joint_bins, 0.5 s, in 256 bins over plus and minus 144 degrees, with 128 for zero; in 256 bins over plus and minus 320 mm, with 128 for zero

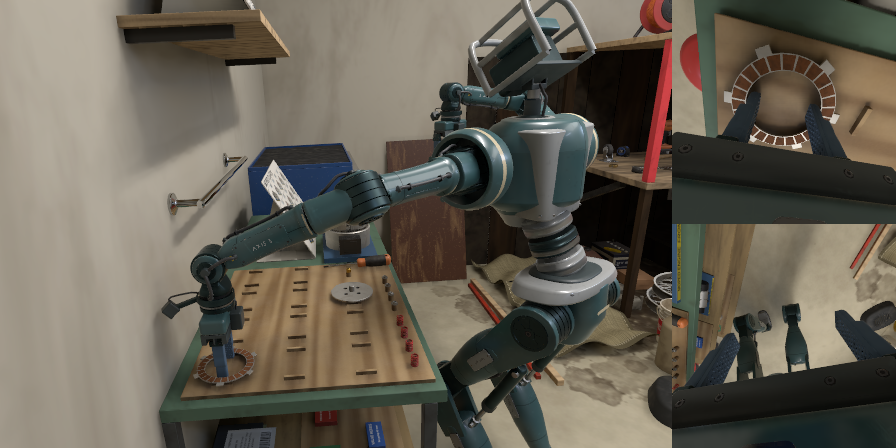R joints 115 43 -91 111 -67 98 -110, 388 -154 287, 0 0 -100, 0 -100 0, 110. L joints 68 95 -101 49 114 -67 3, 198 771 26, -1 0 -100, 82 -58 -1, 53. Torso joints 326. Base. Camera -531 1033 536, 76 -58 -30, -62 -79 -5

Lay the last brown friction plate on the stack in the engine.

128 128 128 128 128 128 128 255 129 130 130 131 125 127 130 145 128 128 128 128
